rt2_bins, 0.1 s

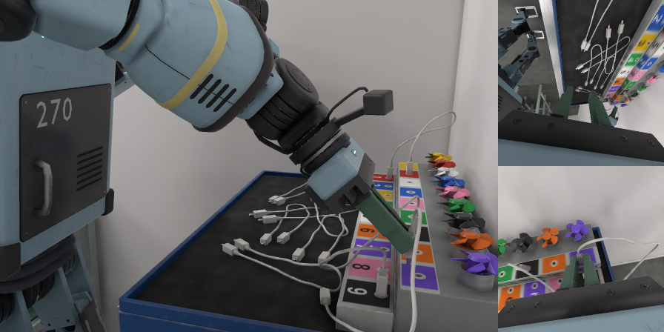R 627 -207 106, 70 -5 -71, -6 -100 1, 11. L 362 208 205, 17 -48 -86, 94 -17 29, 30. Base. Camera 575 -730 310, -22 94 -24, 97 23 0

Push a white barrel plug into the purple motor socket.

0 130 128 127 128 128 128 255 128 128 128 128 128 128 185 128 128 128
